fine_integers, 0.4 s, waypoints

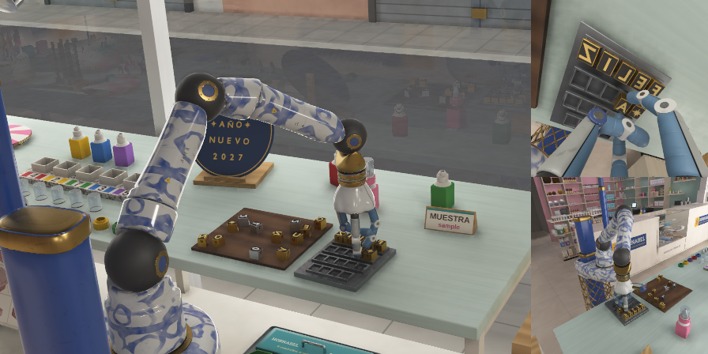R 509 -252 41, 0 -2 -100, -18 -98 2, 34, tips 0 28 103, 19 10 147, -23 13 147. Base. Camera -1085 -830 938, 83 41 -39, 41 -91 -9
50939,-25189,4093,31066,-2882,30,3430,0,2830,10264,1856,990,14741,-2292,1251,14691,0,0,0

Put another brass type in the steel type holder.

50939,-25189,4493,31066,-2882,26,3605,0,2843,10189,2038,1127,14648,-2401,1281,14692,3,1,0
